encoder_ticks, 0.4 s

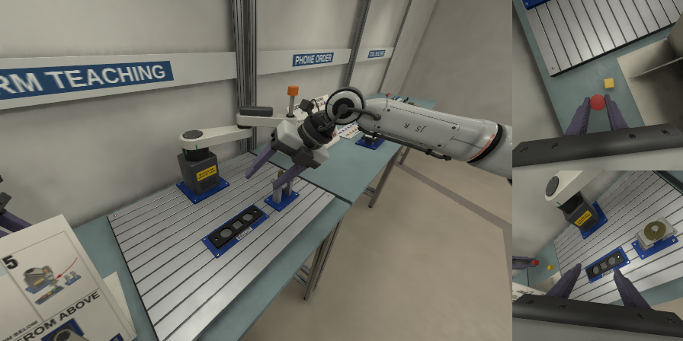R joints 95 51 -84 101 -80 63 57, 546 -126 204, 32 50 -81, -5 -84 -54, 79. L joints 104 57 -117 60 -61 77 -76, 545 448 84, 7 -25 -97, -96 -29 0, 34. Torso joints 387. Base. Camera 156 -19 505, 81 -18 -56, -22 -98 0
3132,2629,1090,3193,1138,2768,2702,79,3233,2698,714,2731,1354,2924,1184,34,387,0,0,2048

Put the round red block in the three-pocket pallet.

3047,2742,1159,3224,1228,2657,2451,79,3208,2562,747,2683,1366,2912,1274,25,387,0,0,2048
